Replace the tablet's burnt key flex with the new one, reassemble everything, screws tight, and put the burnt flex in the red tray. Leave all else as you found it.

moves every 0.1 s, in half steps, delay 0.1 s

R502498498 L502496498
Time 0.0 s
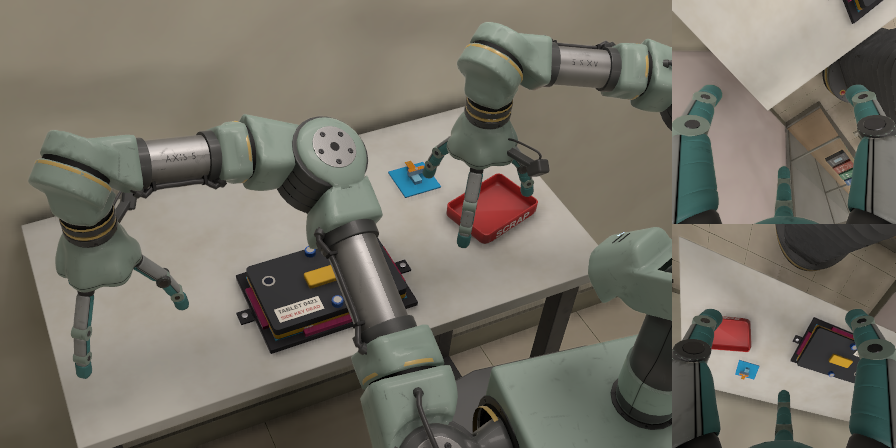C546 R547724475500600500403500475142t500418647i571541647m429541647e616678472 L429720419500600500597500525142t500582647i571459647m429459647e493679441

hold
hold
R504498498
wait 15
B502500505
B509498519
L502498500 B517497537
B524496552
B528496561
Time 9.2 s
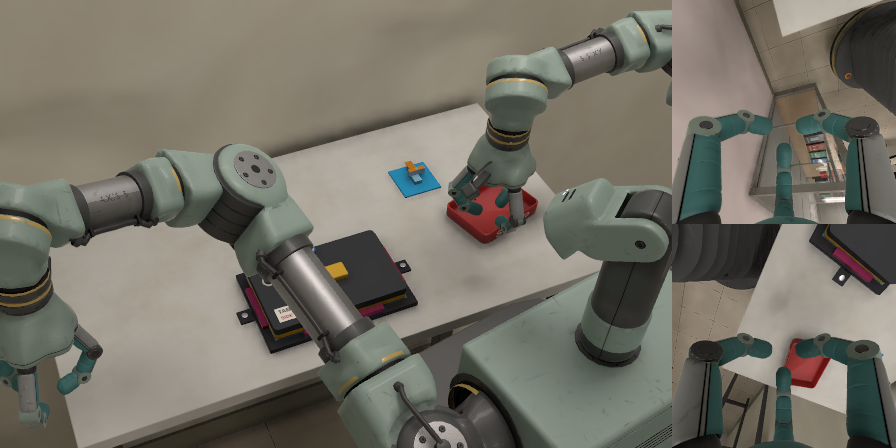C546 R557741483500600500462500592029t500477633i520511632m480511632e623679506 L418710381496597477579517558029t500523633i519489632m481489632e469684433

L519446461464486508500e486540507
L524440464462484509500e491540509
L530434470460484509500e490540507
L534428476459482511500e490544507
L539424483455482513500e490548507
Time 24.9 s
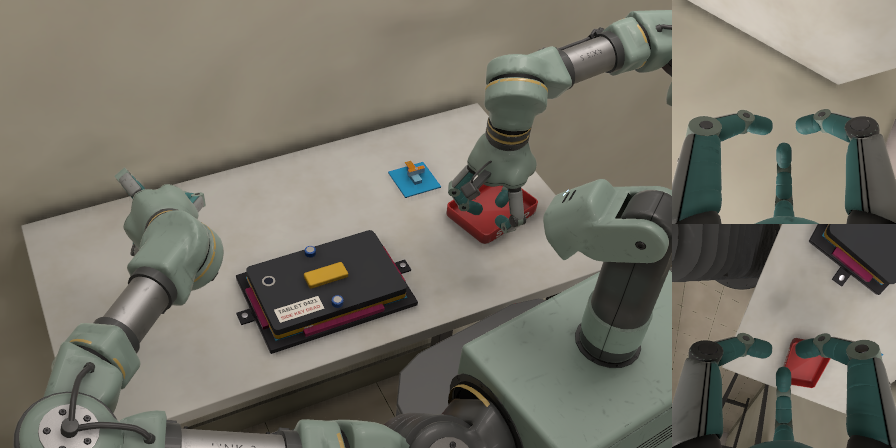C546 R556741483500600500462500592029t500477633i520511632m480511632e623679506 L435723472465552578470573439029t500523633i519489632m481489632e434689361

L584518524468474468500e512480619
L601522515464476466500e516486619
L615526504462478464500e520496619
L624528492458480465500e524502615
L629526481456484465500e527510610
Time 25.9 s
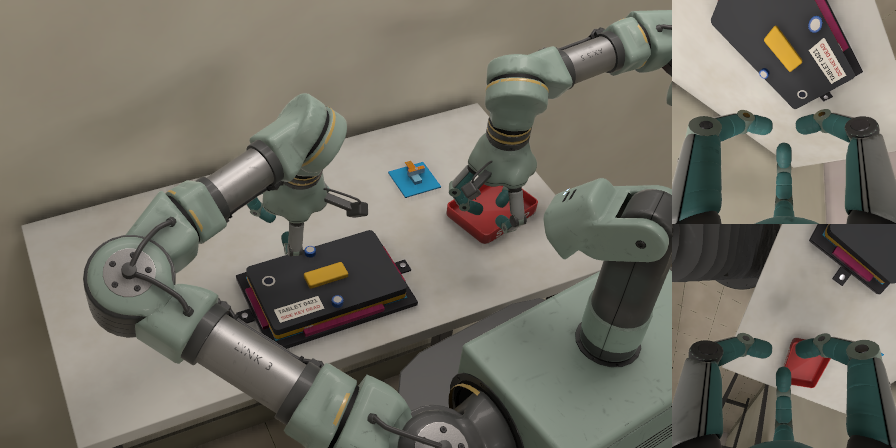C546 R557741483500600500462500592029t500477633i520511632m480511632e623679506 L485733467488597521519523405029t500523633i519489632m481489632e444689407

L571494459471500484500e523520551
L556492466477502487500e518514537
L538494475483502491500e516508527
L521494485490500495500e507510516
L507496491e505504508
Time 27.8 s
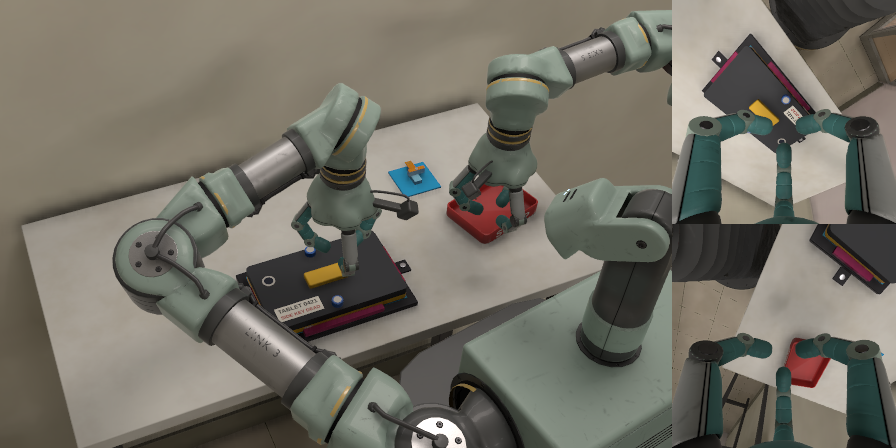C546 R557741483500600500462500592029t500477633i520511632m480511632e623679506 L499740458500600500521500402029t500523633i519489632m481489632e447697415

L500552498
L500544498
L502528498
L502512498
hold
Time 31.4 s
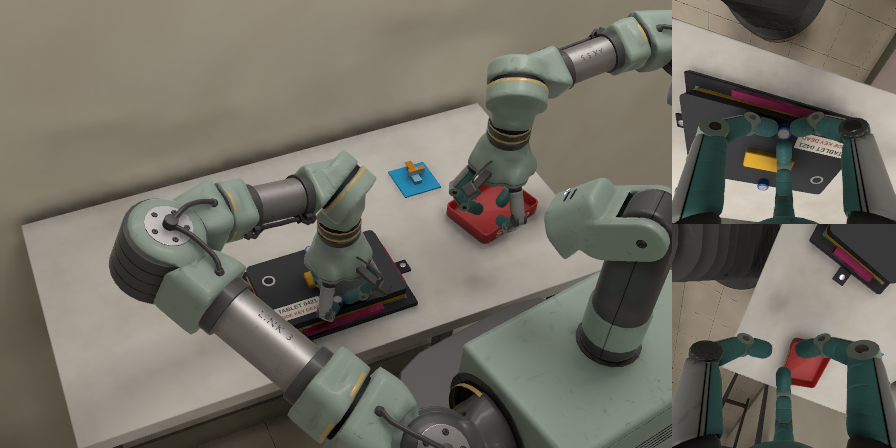C546 R557741483500600500462500592029t500477633i520511632m480511632e623679506 L499762457500600500466500406016t500515633i513492633m486492633e449684411

L500500498500496500500t500501500i500500499m504502500
L500498498500496500500t500500499i498501498m501501499
L500498498500492500500t500489492i484509487m515508488
L500498498500462500500t500480485i474515475m524514476
L500498498500428500500t500480485i473515473m524514475
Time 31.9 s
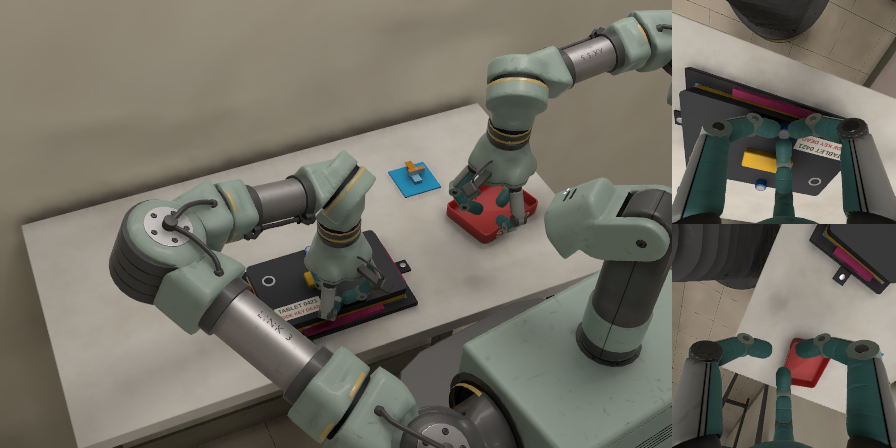C546 R557741483500600500462500592029t500477633i520511632m480511632e623679506 L499762457500600500474500403011t500514632i512493632m488493632e449685412

L500498498500398500500t500481485
L500498498500382500500i474516473
L500498498500372500500t500480484i473517471m526515473
L500498498500368500500t500478481i471518466m528516468
L500498498500368500500t500475478i469519461m530517463
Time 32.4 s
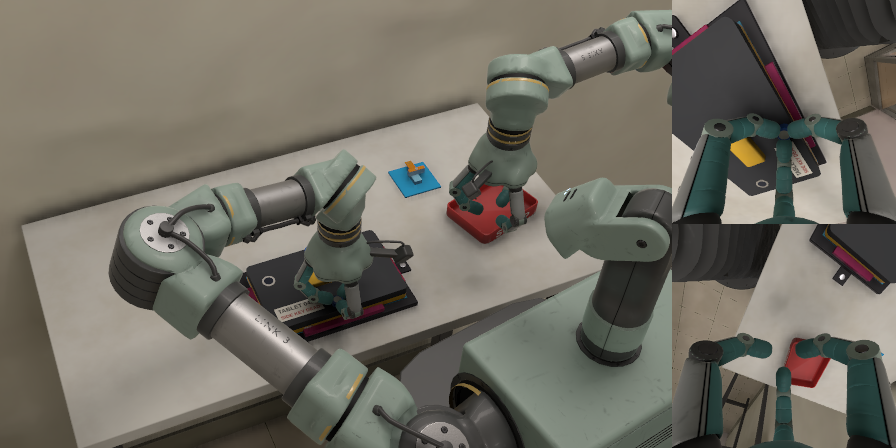C546 R557741483500600500462500592029t500477633i520511632m480511632e623679506 L499762457500600500569500427011t500513632i511493633m488493632e448688412

L500498498500368500500t500474476i468519458m531517460
L500498498500370500500
L500498498500368500500
L500498498500368500500t500476477i469519461m531517462
L500498498500368500500
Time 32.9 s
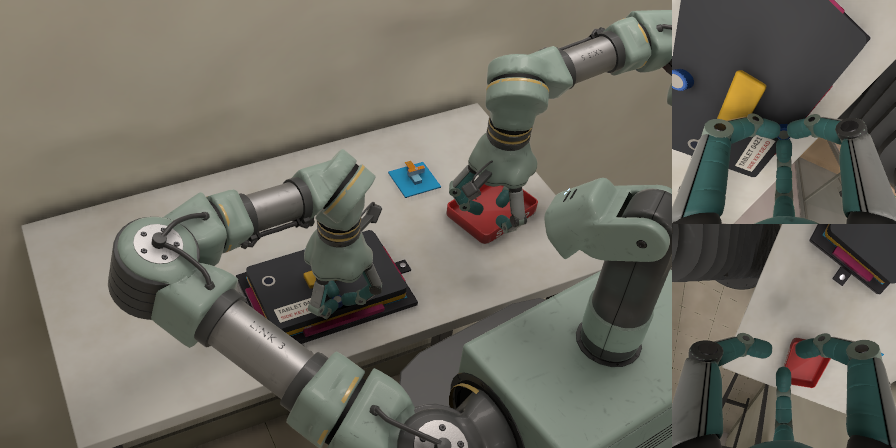C546 R557741483500600500462500592029t500477633i520511632m480511632e623679506 L499762458500600500598500522011t500513632i511493633m488493632e446693412

L500498498500368500500t500475476i468520458m531518460
L500498498500368500500
L500498498500368500500m532518459
L500498498500370500500
L500498498500370500500
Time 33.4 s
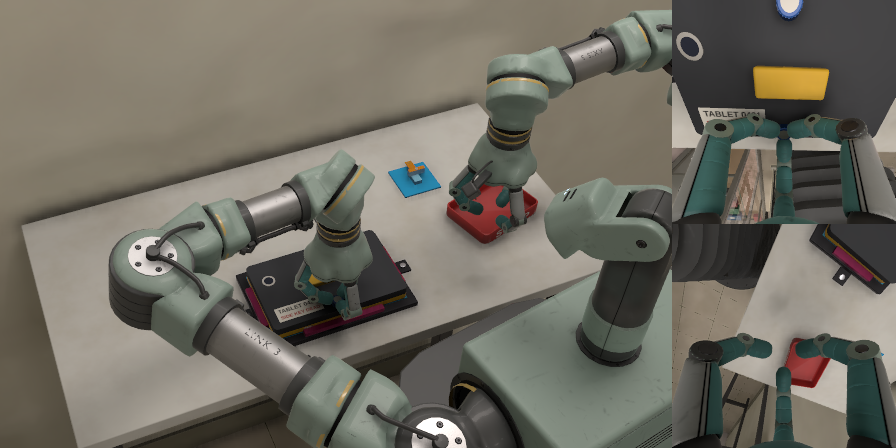C546 R557741483500600500462500592029t500477633i520511632m480511632e623679506 L499762458500600500531500595011t500513632i511493633m488493632e445698412

L500498498498370500500
L502498498498368500500
L502498498500368500500
L502498498500368500500
L502498498500370500500
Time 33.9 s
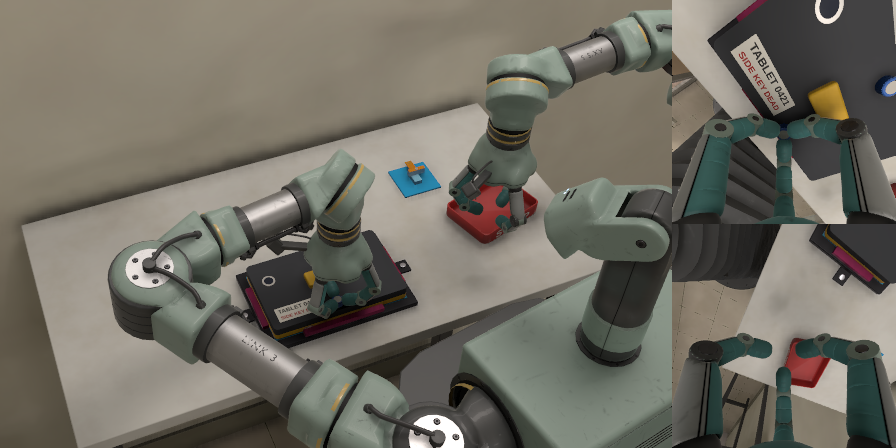C546 R557741483500600500462500592029t500477633i520511632m480511632e623679506 L499762457500600500442500581011t500513632i511493633m488493632e444704413

L502498498500368500500
L502498498500368500500
L502498498500368500500
L500498498500370500500
L500498498500370500500
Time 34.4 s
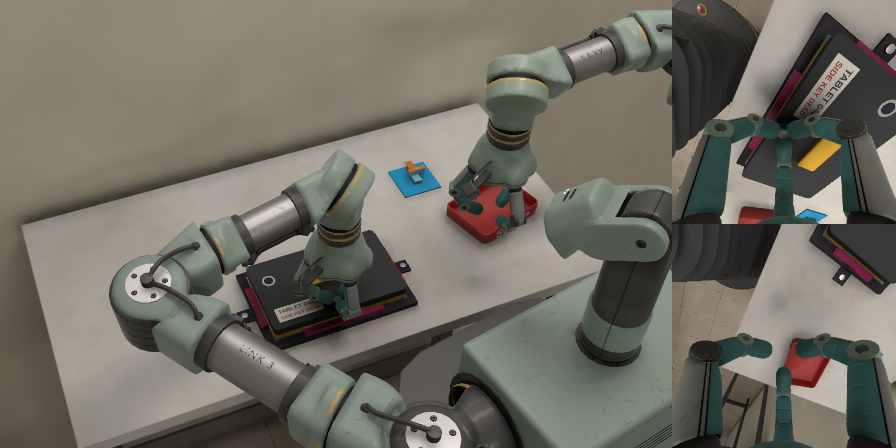C546 R557741483500600500462500592029t500477633i520511632m480511632e623679506 L499762457500600500400500491011t500513632i511493633m488493632e444711414

L500498498500370500500
L500498500500368500500
L500498500500370500500
L500498498500382500500
L500498500502398500500e513566511
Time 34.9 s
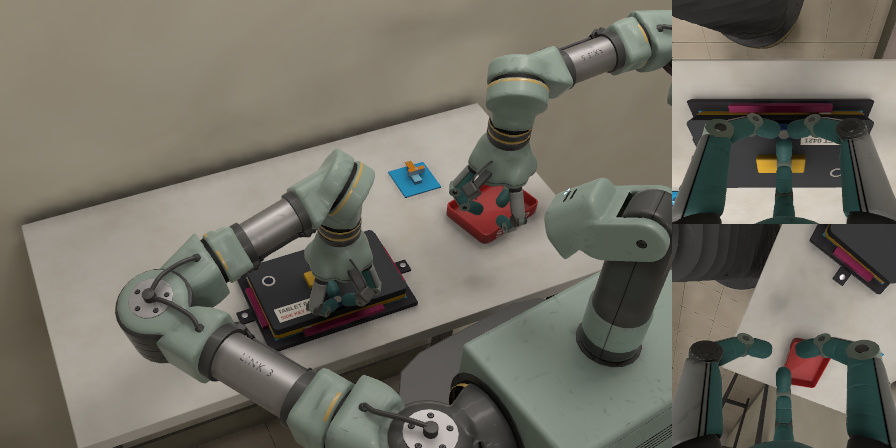C546 R557741483500600500462500592029t500477633i520511632m480511632e623679506 L499762457500600500455500411011t500513632i511493633m488493632e445719416

L500498498502414500500
L500500498500444500500t500477478i471520462m530516463
L500500498500474500500t500475475i469520457m532517458
Lt500477479i470520462m530516463
Lt500475475i469520457m532517458
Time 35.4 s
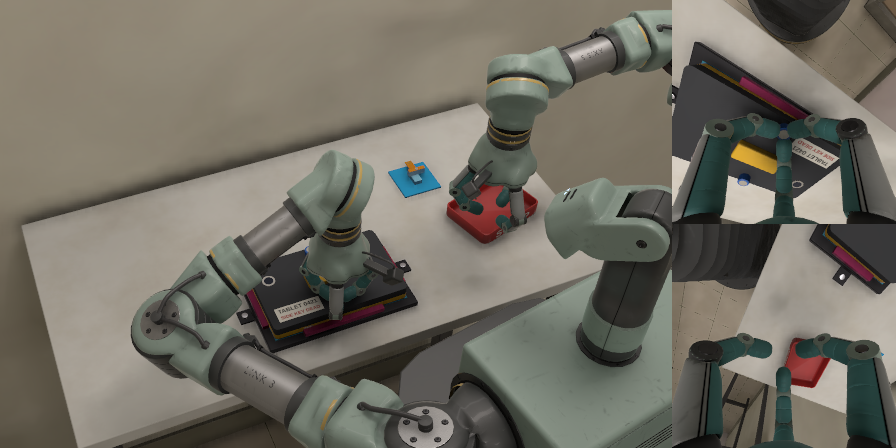C546 R557741483500600500462500592029t500477633i520511632m480511632e623679506 L499761457500600500494500400011t500513632i511493633m488493632e448730418

L500500498500500500500t500475476
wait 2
L500500498500502500500t500481484i475517472m526514473
L500500498500510500500t500494496i491506494m510505494
L498500498500542500500t500501500i500500501m499500500
L498500498500578500500t500502500i502499500m498499500
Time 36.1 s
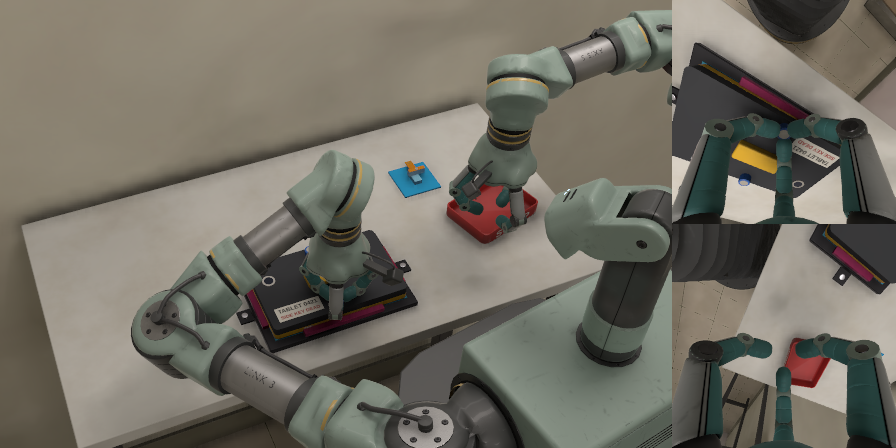C546 R557741483500600500462500592029t500477633i520511632m480511632e623679506 L499761457500600500479500402013t500514632i512492634m487493633e448729418

L500500498500608500500t500504500i503498500m497498500
L500500498500624500500t500504500i503498499m497497500
L500498498500630500500m497497500
L502498498500630500500m497497501
L502498498500630500500m497497501
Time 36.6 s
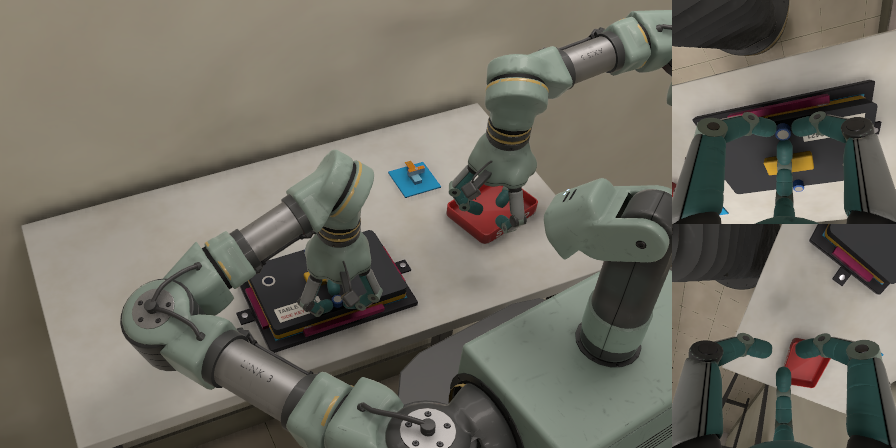C546 R557741483500600500462500592029t500477633i520511632m480511632e623679506 L498762457500600500412500453021t500518632i515490633m484491632e446721416

L502498498500630500500
L500498498500632500500i501500500m501500500
L500496498500632500500
L500496498500630500500i500501500
L502496498500630500500
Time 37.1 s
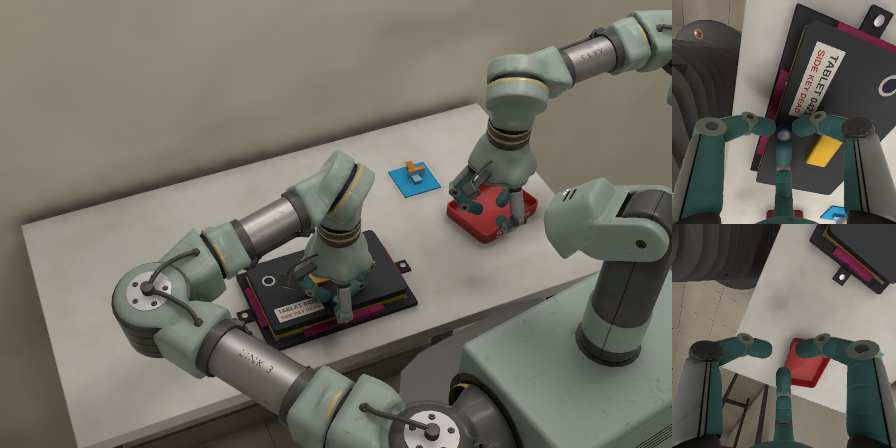C546 R557741483500600500462500592029t500477633i520511632m480511632e623679506 L499762457500600500415500552022t500519632i516490633m484490633e444712414

L502498498500630500500
L502498498500632500500
L500500498500632500500
L500500498500632500500t500500501
L500500498500630500500
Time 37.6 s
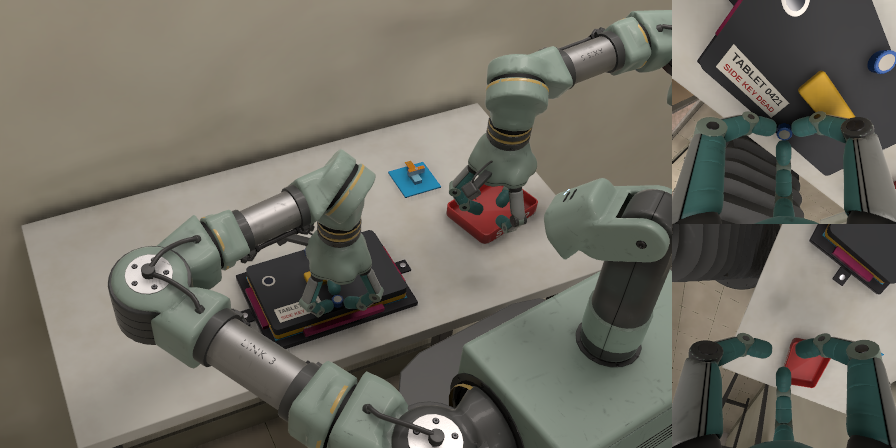C546 R557741483500600500462500592029t500477633i520511632m480511632e623679506 L499762457500600500512500599021t500518633i516491633m484490633e444704413

L502498498498630500500
L502496498500632500500
L502496500500632500500
L500498498500632500500
L500498498500630500500
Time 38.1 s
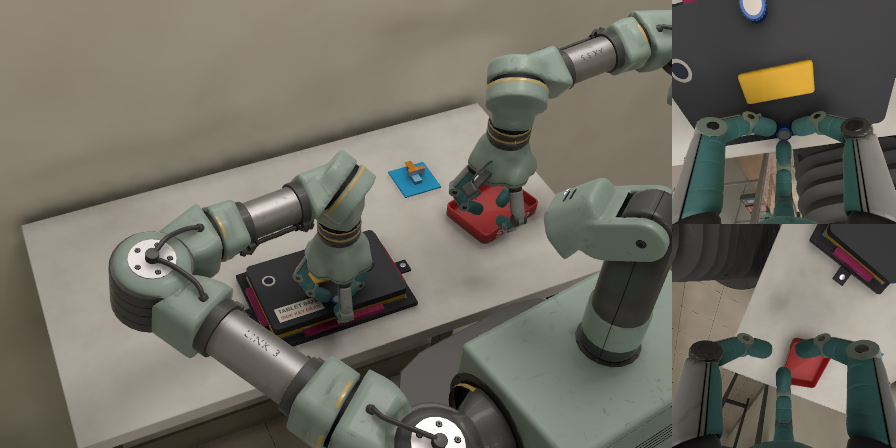C546 R557741483500600500462500592029t500477633i520511632m480511632e623679506 L499762457500600500592500540021t500518633i516491633m484490633e445697413

L500498498500630500500
L502496498500630500500
L502498500500632500500
L500500498500632500500i502500500
L500498498500632500500
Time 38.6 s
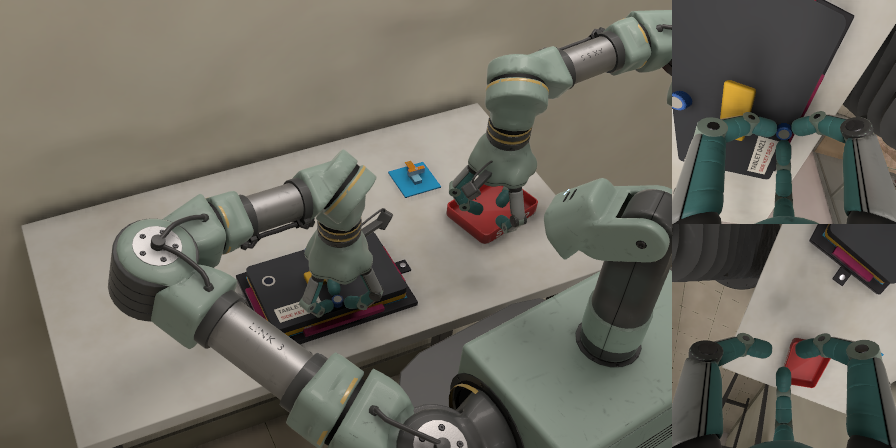C546 R557741483500600500462500592029t500477633i520511632m480511632e623679506 L499762457500600500587500451021t500518633i515491633m484490633e446692412

L500498498500632500500
L502498498498632500500
L502498498498630500500i499500500
L502498498500630500500
L500496498500622500500e508478499
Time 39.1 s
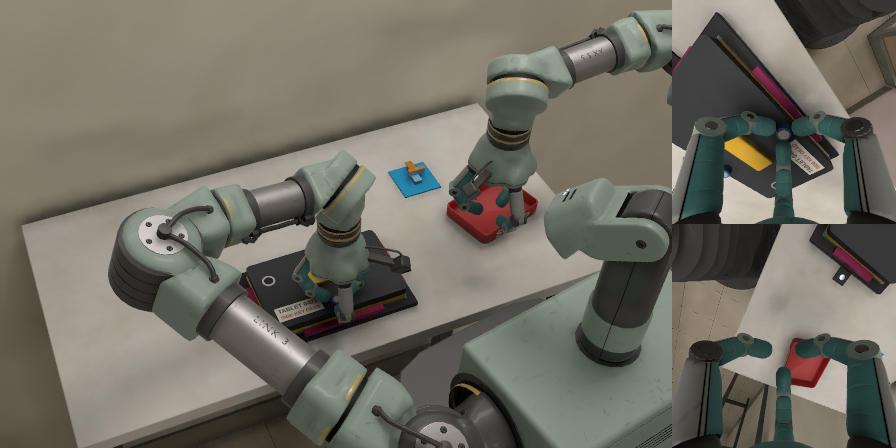C546 R557741483500600500462500592029t500477633i520511632m480511632e623679506 L499762457500600500492500400021t500518633i516491633m484490633e448687412

L500496498500586500500
L500496498500542500500e506484500
hold
hold
hold
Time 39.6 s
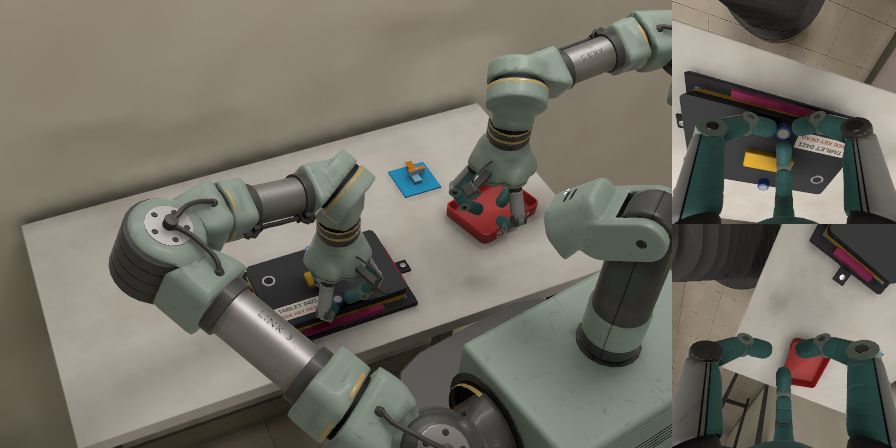C546 R557741483500600500462500592029t500477633i520511632m480511632e623679506 L498761457500600500465500406020t500518633i515491633m484491632e449684411

Lt500495499i496502500m503502500
L502500498500498500500m504503500
L502500498500496500500t500495500i496503500m504503500
Lt500501500i501500500m504503500
L500498498500496500500t500499499i497502498m503501498
L500498498500492500500t500495496i492505494m507504494
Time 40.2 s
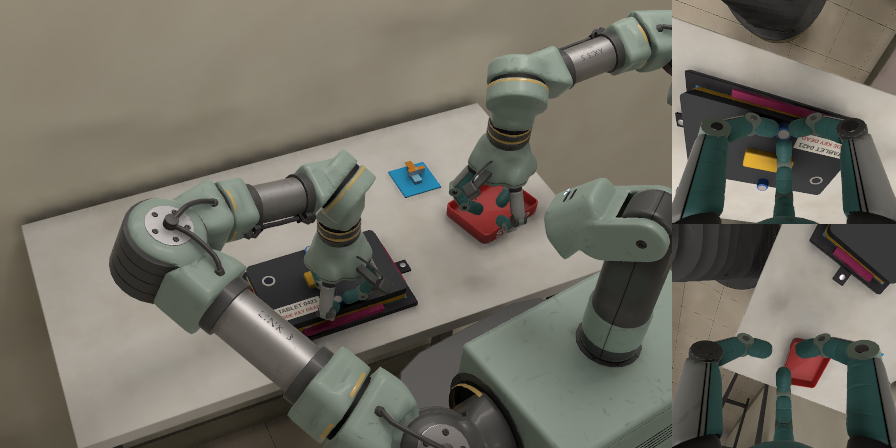C546 R557741483500600500462500592029t500477633i520511632m480511632e623679506 L499762457500600500467500406014t500515632i513492633m488493633e449684411

L502498498500462500500t500492495i488507492m510505492
L502498498500428500500t500494496i491505494m507504494
L500498498500396500500m507504495
L500498498500380500500t500495497
L500498498500372500500t500494497m507505495
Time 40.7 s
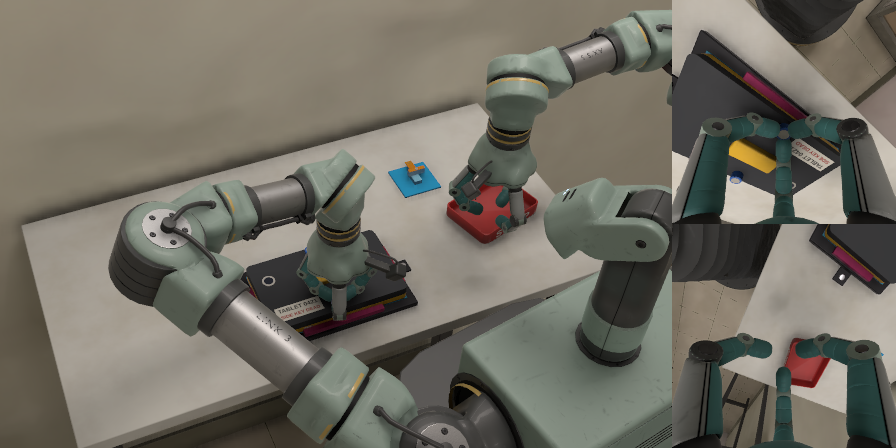C546 R557741483500600500462500592029t500477633i520511632m480511632e623679506 L499762457500600500523500403012t500514632i513494632m489493632e448686412

L500498498500368500500t500493496i490505493m508506494
L500498498500368500500t500492495i488505492m510507492
L500498498500368502500i488506492
L500498498500368502500
L500498498500368500500
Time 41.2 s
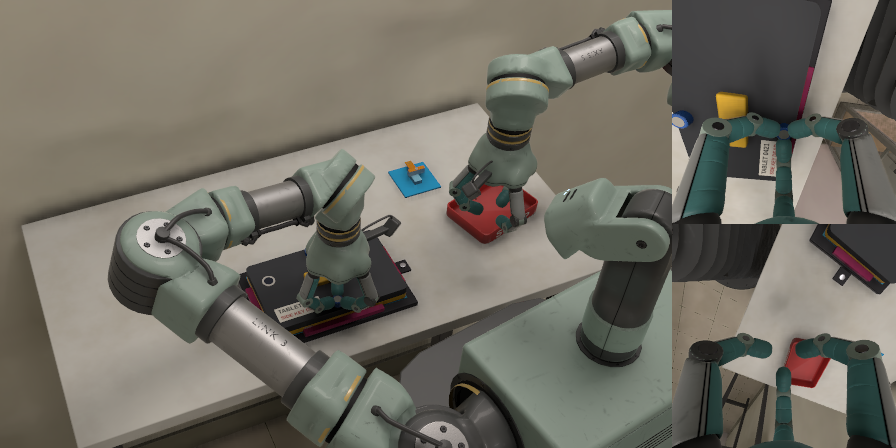C546 R557741483500600500462500592029t500477633i520511632m480511632e623679506 L499762457500600499598500481012t500514632i512494632m489493632e447690412

L500498498502368500500
L500498498500368500500
L500498498500370500500
L500498498500370500500
L500498498500368502500
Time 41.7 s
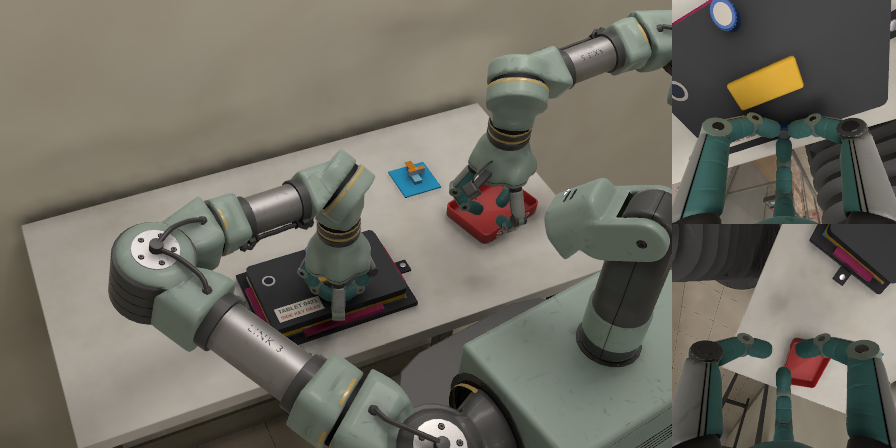C546 R557741483500600500462500592029t500477633i520511632m480511632e623679506 L499762457500600500567500575012t500514632i512494632m488493632e445695412

L500498498500368500500
L500498498500368500500
L500498498500370500500
L500498498500370500500
L500498498500368500500
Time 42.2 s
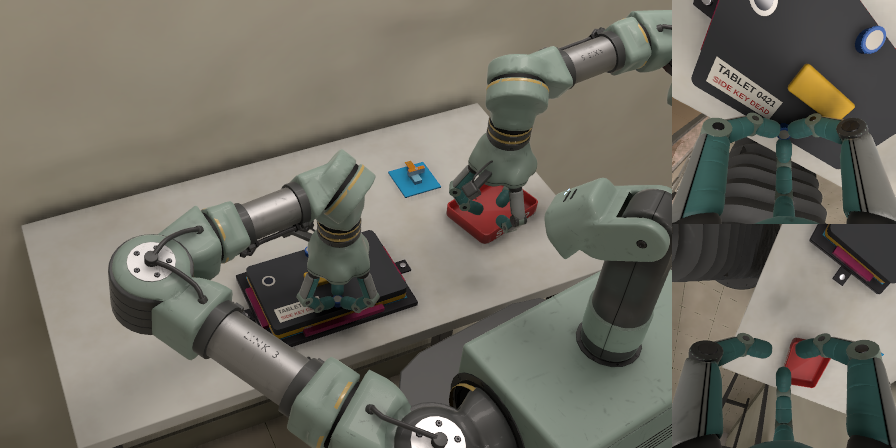C546 R557741483500600500462500592029t500477633i520511632m480511632e623679506 L499762457500600500480500598012t500514632i512494632m488493632e445701413

L500498498500368500500
L500498498500368500500
L500498498500368500500
L500498498500368500500
L500498498500370500500
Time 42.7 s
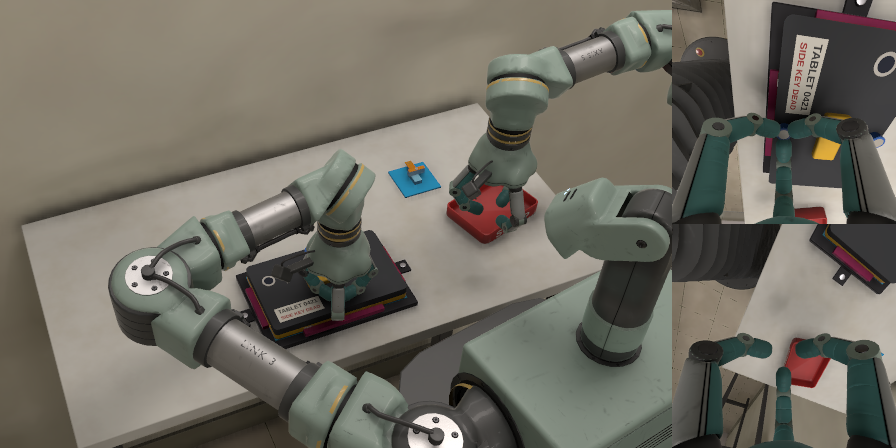C546 R557741483500600500462500592029t500477633i520511632m480511632e623679506 L499762457500600500402500522012t500514632i512493632m488493632e444707414

L500498498500370500500
L500498498500370500500
L500498498500368500500
L500498498500368500500
L500498498500370500500i488505491m509508492
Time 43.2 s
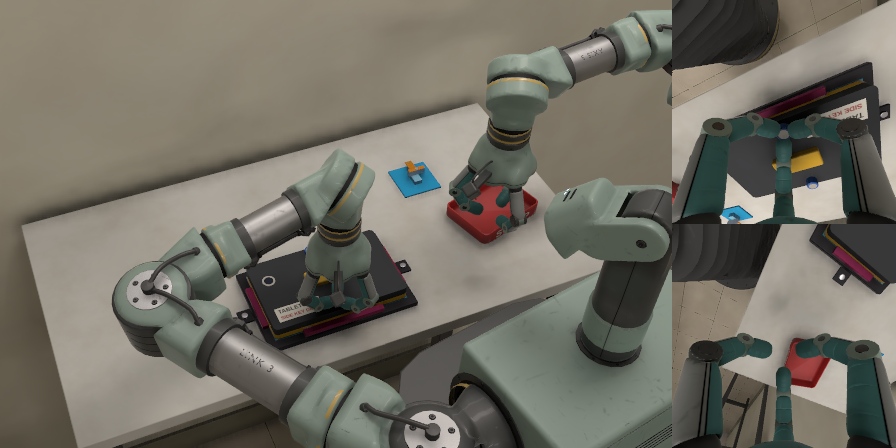C546 R557741483500600500462500592029t500477633i520511632m480511632e623679506 L499761457500600500432500427012t500514632i512494632m489493632e445715415

L500498498500384500500e504542506
L500498498502398500500e515572513
L500498498502414500500
L500498498500444500500
L500498498500474500500
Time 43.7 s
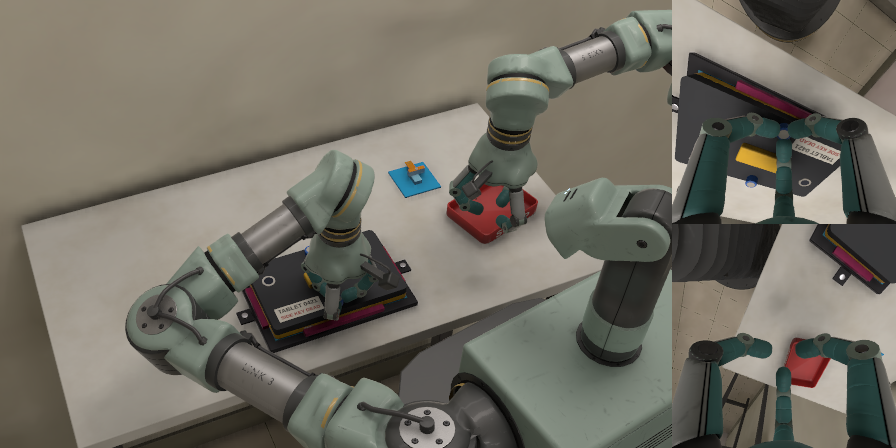C546 R557741483500600500462500592029t500477633i520511632m480511632e623679506 L499761457500600500492500400012t500514632i512493632m488493632e448729418

Lt500495497i491503495m506506496
Lt500494496i490503494m506506495
Lt500493496i489504493m508507494
Lt500495497i492503495m506505496
Lt500499499i498501499m502502499
L500498498500510500500t500501500i501500500m499500500
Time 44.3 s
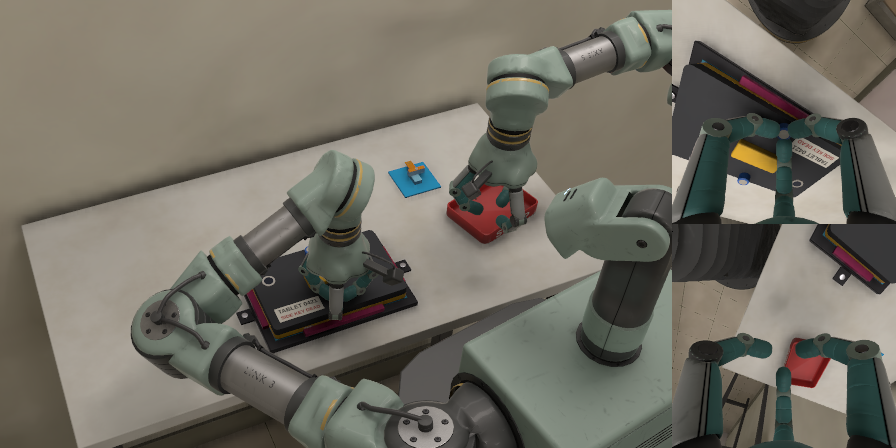C546 R557741483500600500462500592029t500477633i520511632m480511632e623679506 L499761457500600500493500400012t500514632i512493632m488494632e448730418

L500498498500544500500t500502500i502499500m498499500
L502498498500582500500t500503500i502498500m497498500
L502498498500610500500i502499500
L502498498500624500500
L500498498500628500500
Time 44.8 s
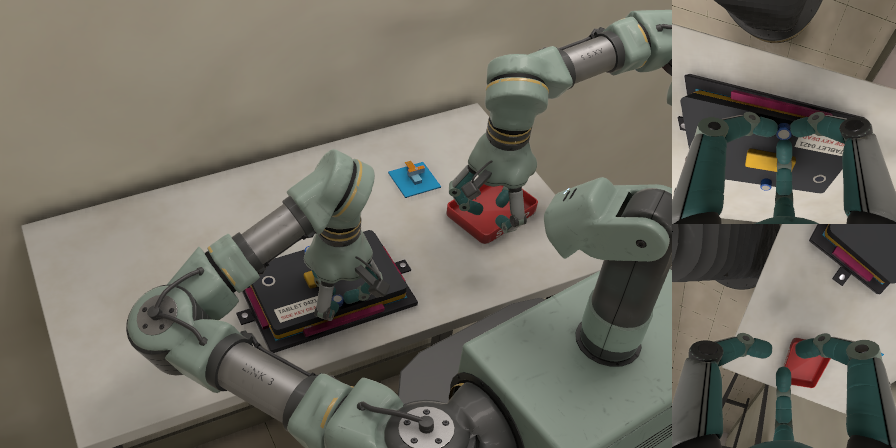C546 R557741483500600500462500592029t500477633i520511632m480511632e623679506 L499761458500600500436500423019t500518632i515491633m485492632e446724417

L500498498500630500500
L500498498500630500500
L502496498500630500500
L502498498500630500500
L502498498500632500500
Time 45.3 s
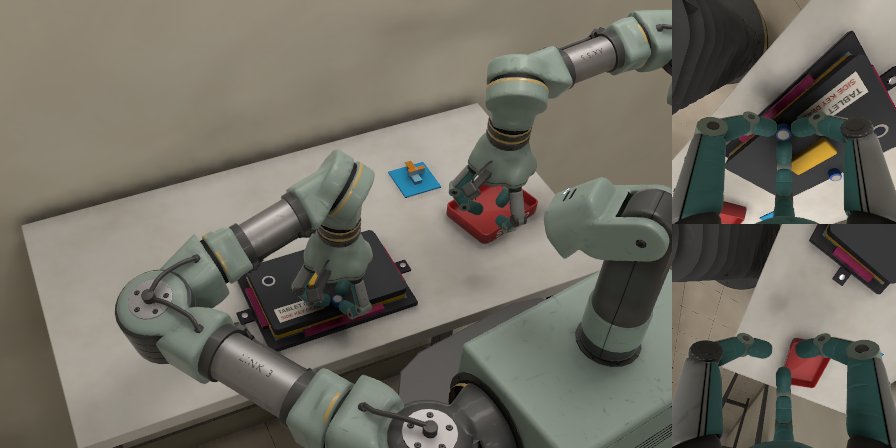C546 R557741483500600500462500592029t500477633i520511632m480511632e623679506 L499762457500600500400500505019t500518632i516491633m485491632e445715415

L500498496500632500500
L500496498500630500500m499499500
L500496498500630500500
L500498498500630500500t500501501
L502498498500632500500
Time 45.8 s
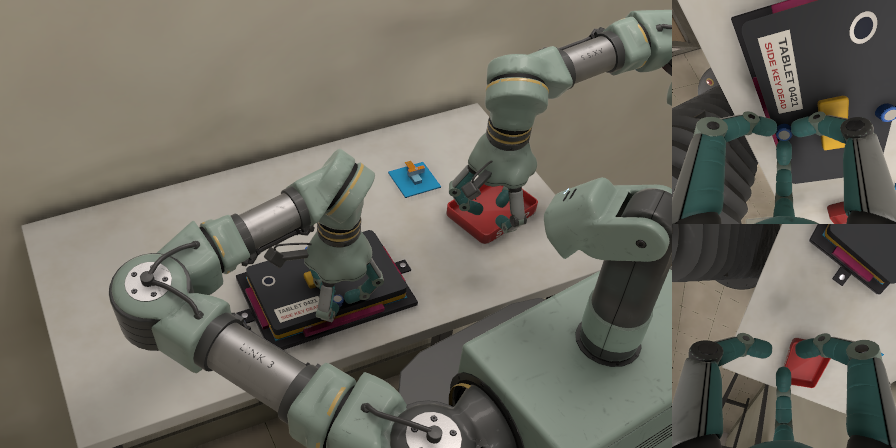C546 R557741483500600500462500592029t500477633i520511632m480511632e623679506 L499761457500600500453500588020t500518632i516491633m484491632e444707414

L502498498500632500500
L502498498500632500500
L500498498500630500500
L500498498500630500500
L500498498500630500500
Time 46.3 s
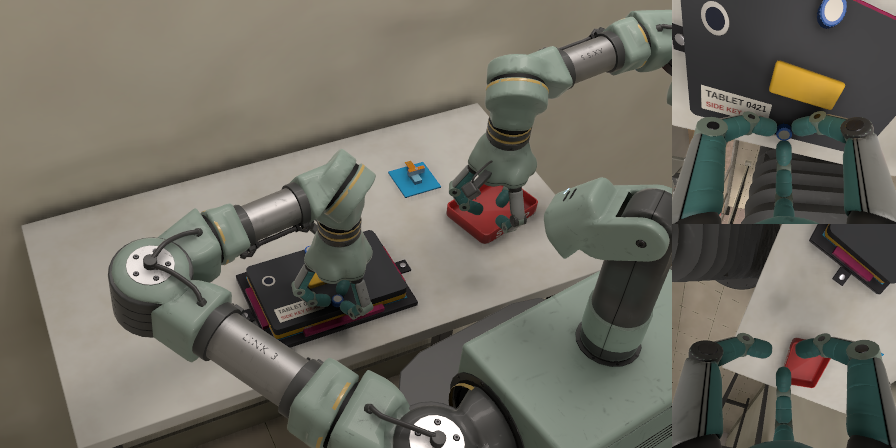C546 R557741483500600500462500592029t500477633i520511632m480511632e623679506 L499762457500600500552500585021t500518633i516491633m484491632e445699413

L502498498500632500500
L502496498500632500500
L502496498500632500500
L500496498500630500500
L500498498500630498500i500499500
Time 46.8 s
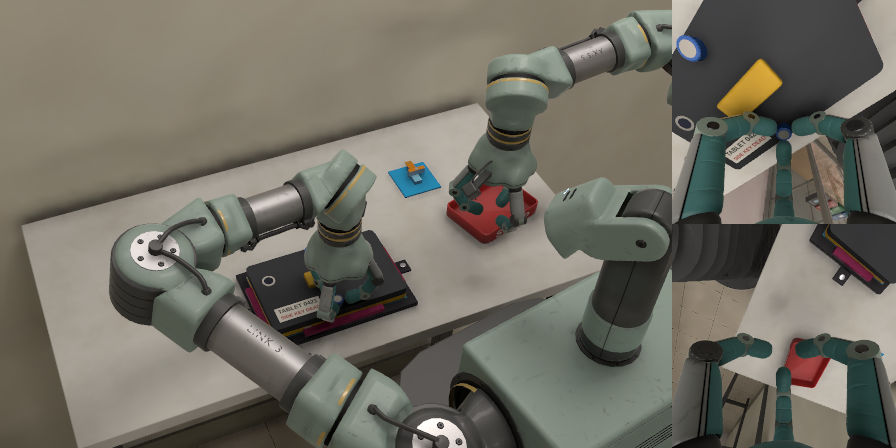C546 R557741483500600500462500592029t500477633i520511632m480511632e623679506 L499761457500600500600500498021t500518633i515491633m484491632e446693412

L500498498500630500500
L500498498500632500500
L502498498500632500500
L502498498500632500500
L500498498500630500500
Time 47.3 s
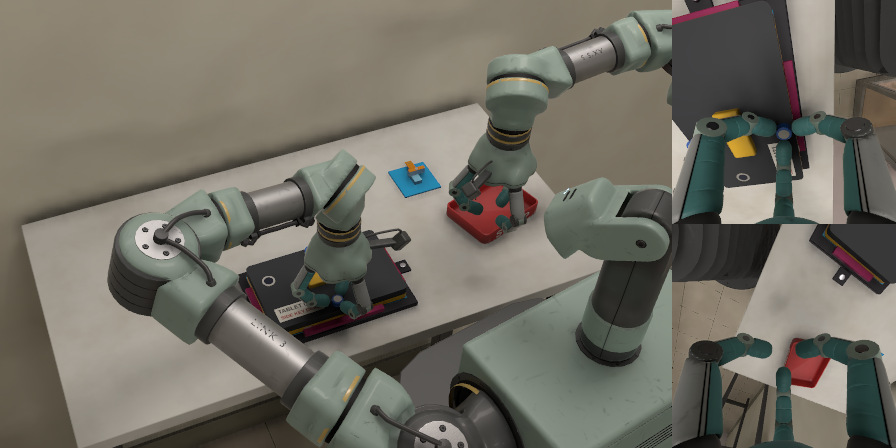C546 R557741483500600500462500592029t500477633i520511632m480511632e623679506 L499762457500600500540500408021t500519633i515491633m484491632e447689412

L500498498500632500500
L500498498500620500500e508480499
L500496498500580500500
L502496498500538500500e508484501
hold
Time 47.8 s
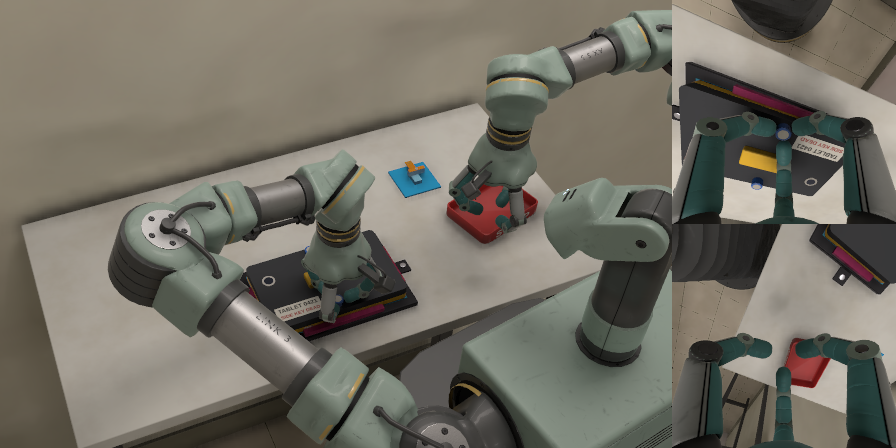C546 R557741483500600500462500592029t500477633i520511632m480511632e623679506 L499761457500600500465500406021t500519633i515491633m484491632e449684411

hold
hold
L500498498500498500500t500495500i496503500m504502500
hold
L500498498500496500500t500495500i496503500m504502501
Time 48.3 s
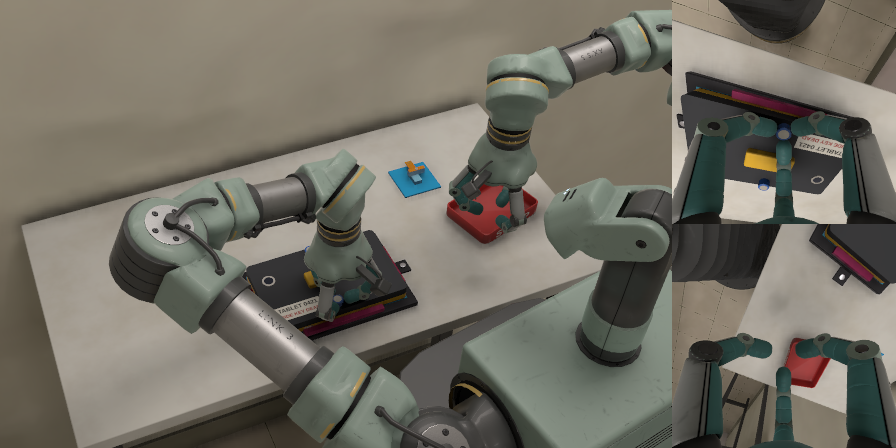C546 R557741483500600500462500592029t500477633i520511632m480511632e623679506 L499761457500600500465500406015t500515633i513492633m487492633e449684411

Lt500500499i500500499m504503500
L500498498500496500500t500498498i496502497m503502498
L500500498500490500500t500494496i491505494m507504494
L502500498500462500500t500493495i490506493m508505493
L502498498500428500500t500494496
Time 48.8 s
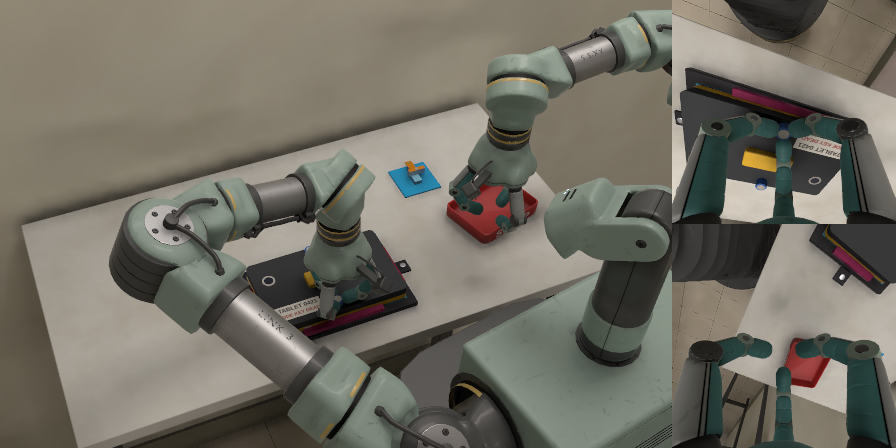C546 R557741483500600500462500592029t500477633i520511632m480511632e623679506 L499762457500600500480500402012t500514632i512493632m488493632e449684411

L502498498500396500500i491505494
L500498498500380500500m507504495
L500498498500372500500m508504494
L500498498500370500500t500493496i490506493m509505493
L500498498500368500500t500492495i488507492m510506492
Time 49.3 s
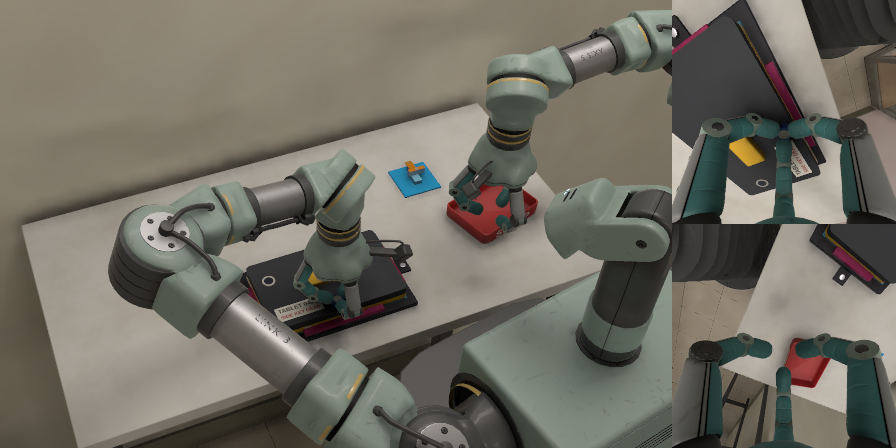C546 R557741483500600500462500592029t500477633i520511632m480511632e623679506 L499762457500600500560499420012t500514632i512493632m488493632e448687412

L500498498500368502500m511506492
L500498498500368502500
L500498498500368500500
L500498498502368500500
L500498498500368500500
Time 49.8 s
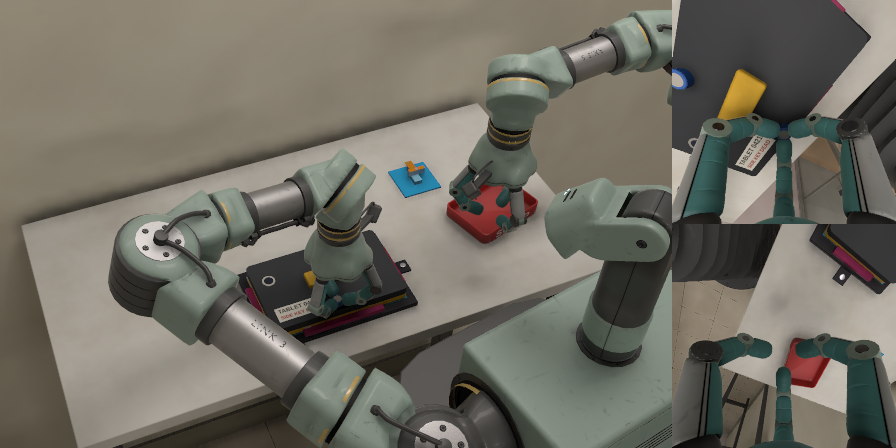C546 R557741483500600500462500592029t500477633i520511632m480511632e623679506 L499761457500600500598500522012t500514632i512493632m488493632e446692412

L500498498500368500500
L500498498500368500500
L500498498500370500500
L500498498500370500500
L500498498500368500500
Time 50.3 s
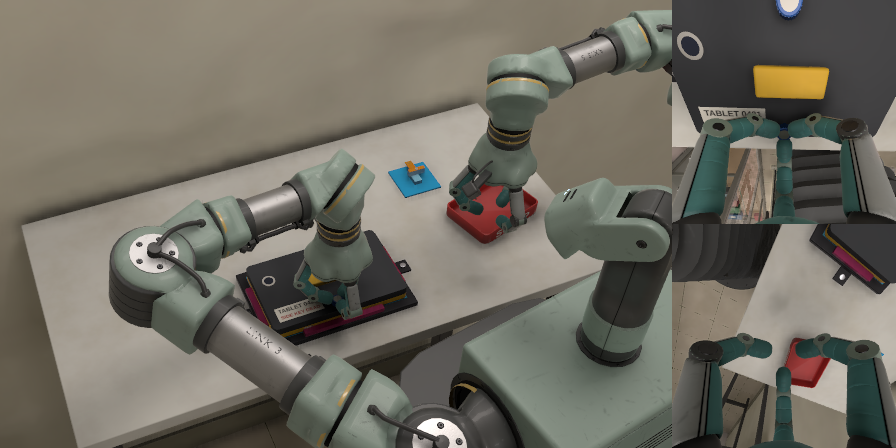C546 R557741483500600500462500592029t500477633i520511632m480511632e623679506 L499761457500600500541500591012t500514632i512493632m488494632e445697412

L500498498500368500500
L500498498500368500500
L500498498500370500500
L500498498500370500500
L500498498500368500500
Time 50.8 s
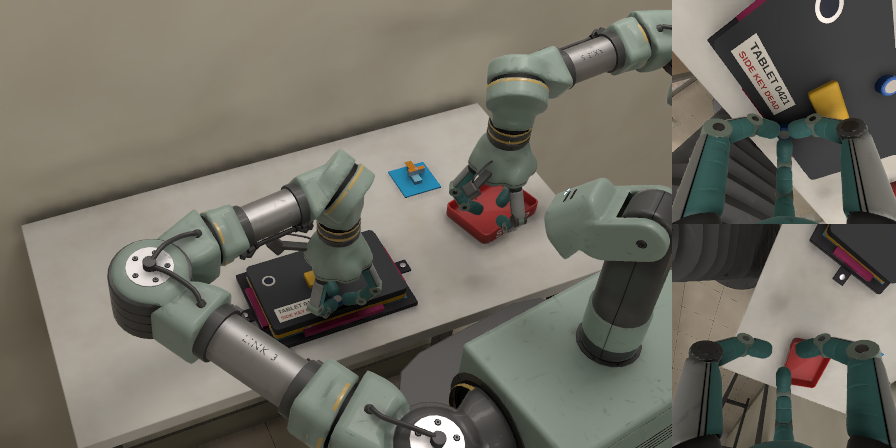C546 R557741483500600500462500592029t500477633i520511632m480511632e623679506 L499761457500600500442500581012t500514632i512493632m488493632e444703413

L500498498500368500500
L500498498500368500500
L500498498500370500500i489508491m512506491
L500498498500370500500
L500498498500368500500
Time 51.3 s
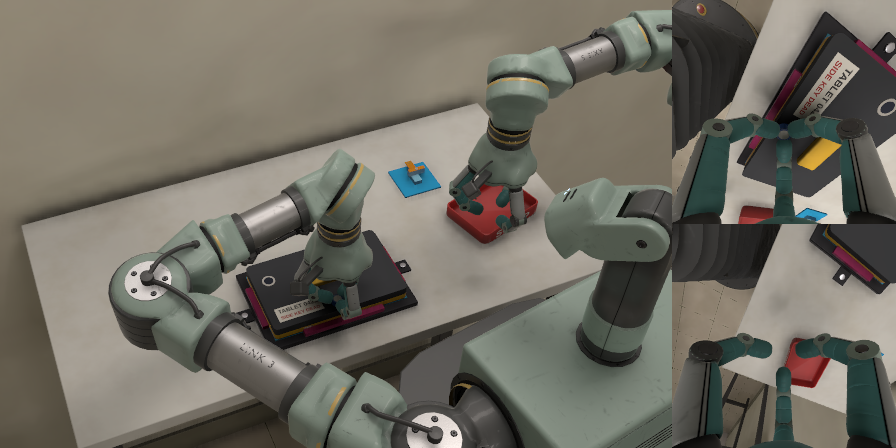C546 R557741483500600500462500592029t500477633i520511632m480511632e623679506 L499761457500600500400500491012t500514632i512493632m488493632e444710414

L500498498500368500500
L500498498500368500500
L500498498500372500500
L500498498500384500500e507542508
L500498498500398500500e515572515
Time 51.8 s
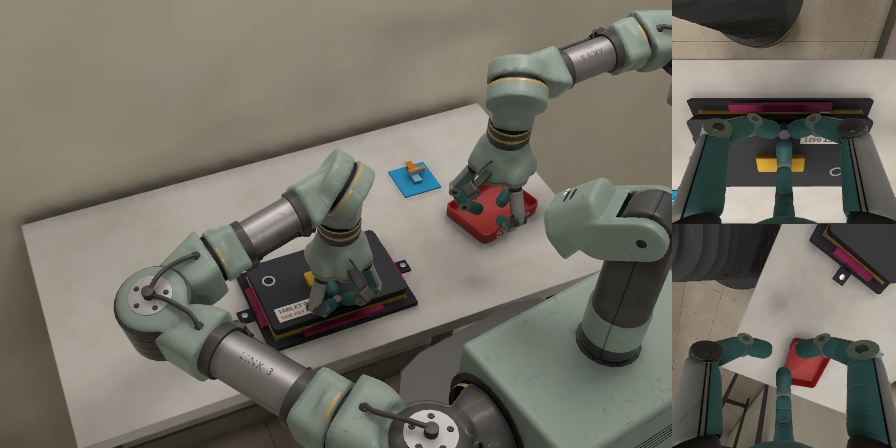C546 R557741483500600500462500592029t500477633i520511632m480511632e623679506 L499761457500600500455500411012t500514632i512493632m488493632e445718416

L500498498500414500500
L502500498500444500500
L502498498500474500500t500493496i491508493m510504492
Lt500494497i492507494m509503493
Lt500495497i493507494m509503494
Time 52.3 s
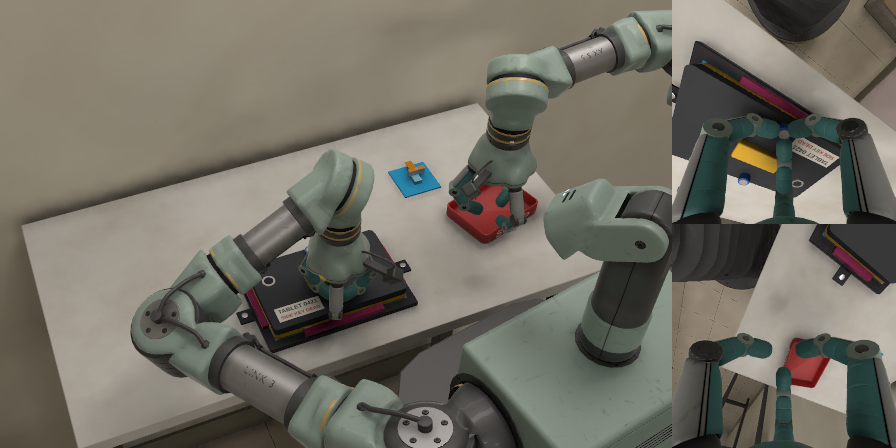C546 R557741483500600500462500592029t500477633i520511632m480511632e623679505 L499761457500600500494500400012t500514632i512493632m488493632e448730418

hold
L500498498t500496498i495504496m506503496
Lt500499499i498501499m502501499
Lt500501500i500499500m499500500
Lt500502500i501499500m498499500
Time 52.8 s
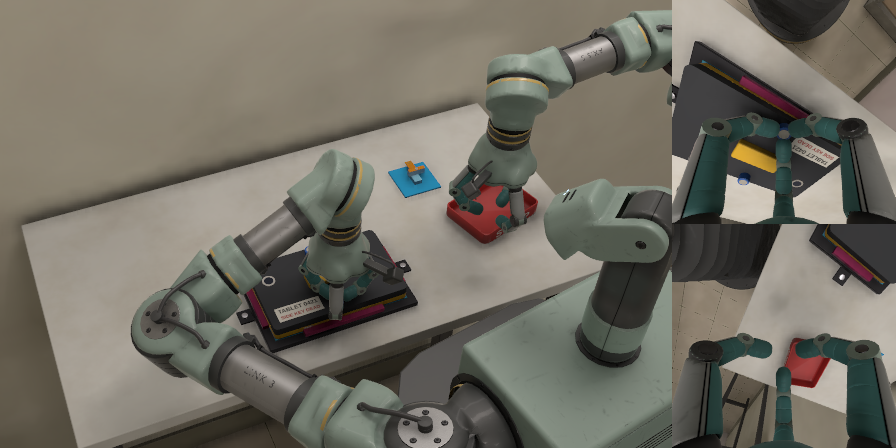C546 R557741483500600500462500592029t500477633i520511632m480511632e623679505 L499761457500600500493500400014t500515633i513493633m488493632e448729418

Lt500503500i503499500m497498500
Lt500504500i504498500m496498500
Lt500505500i505497500m495497501
Lm497498501
Li502499500
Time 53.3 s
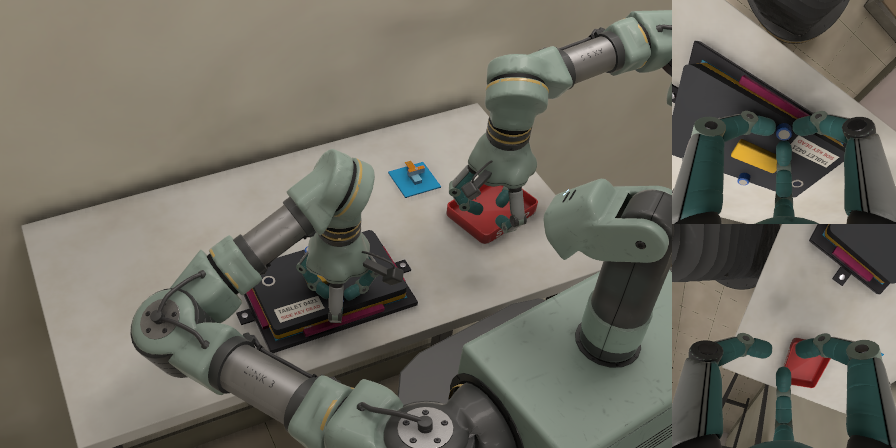C546 R557741483500600500462500592029t500477633i520511632m480511632e623679505 L499761457500600500493500400026t500521633i519489633m482490633e448730418

hold
Lm499500500
L500496498
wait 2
L500492500
L498482506500508500500
L493474520500516500500
L481478547500526500500
